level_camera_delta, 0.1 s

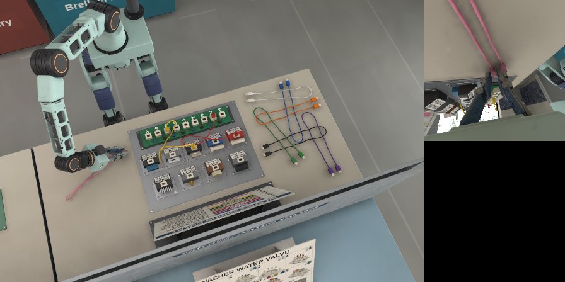R -333 1521 546, 49 76 43, -66 0 75, 16. Base. Camera 1550, 3 93 37, 100 -3 0

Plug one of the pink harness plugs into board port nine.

R494501495500500500500 B500500500
